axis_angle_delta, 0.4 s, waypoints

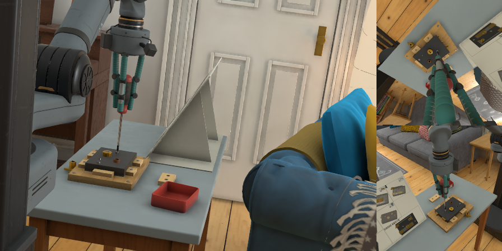R 661 -89 173, -1 0 -100, 100 4 -1, 28. Camera -883 -416 529, 97 9 -24, 13 -98 12

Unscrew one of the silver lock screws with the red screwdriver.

position: 0.1 0.1 0.0; rotation: -0.01 0.01 -1.00 54.6; gripper: 0.0
